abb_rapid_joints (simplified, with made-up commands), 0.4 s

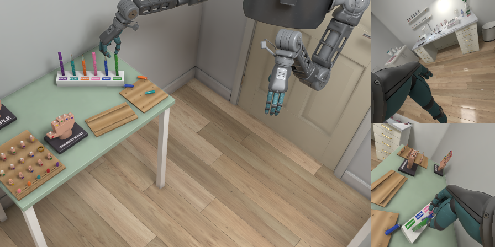R joints -44 20 62 111 40 -67 12, 159 -697 944, -6 6 -100, 60 -79 -8, 20, tips 15 28 124, 24 63 125, 7 64 126, -10 40 66. L joints 25 -9 -37 120 -16 -115 29, 460 -5 1137, 0 0 -100, -100 0 0, 96, tips 15 12 123, 21 -106 124, 4 -106 125, -13 -107 122. Torso joints 465. Base. Camera 1638 -170 2301, -65 -7 -76, -19 98 7
T_ROB_R: MoveAbsJ [-43.5,20.0,62.2,111.0,40.5,-67.2,12.1], v10, fine, tool0;
T_ROB_R: g_MoveTo 19.9;
T_ROB_R: Set_thumb [14.7,28.4,123.9];
T_ROB_R: Set_index [23.7,63.0,125.1];
T_ROB_R: Set_middle [6.6,63.7,125.6];
T_ROB_R: Set_ring [-9.7,39.9,66.2];
T_ROB_L: MoveAbsJ [25.4,-9.2,-36.7,119.6,-15.7,-114.8,28.5], v10, fine, tool0;
T_ROB_L: g_MoveTo 96.0;
T_ROB_L: Set_thumb [15.1,12.0,123.1];
T_ROB_L: Set_index [21.1,-105.6,124.2];
T_ROB_L: Set_middle [4.0,-106.2,125.3];
T_ROB_L: Set_ring [-12.6,-106.9,121.5];
Set_torso [465.3];
Set_base [0.0,0.0,0.0];

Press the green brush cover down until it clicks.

T_ROB_R: MoveAbsJ [-44.2,19.3,63.8,111.5,41.8,-66.5,11.0], v20, fine, tool0;
T_ROB_R: g_MoveTo 19.4;
T_ROB_R: Set_thumb [20.6,29.4,124.8];
T_ROB_R: Set_index [23.7,63.0,125.2];
T_ROB_R: Set_middle [6.6,63.6,125.7];
T_ROB_R: Set_ring [-9.8,39.9,66.3];
T_ROB_L: MoveAbsJ [25.5,-9.3,-36.7,119.6,-15.8,-114.9,28.5], v10, fine, tool0;
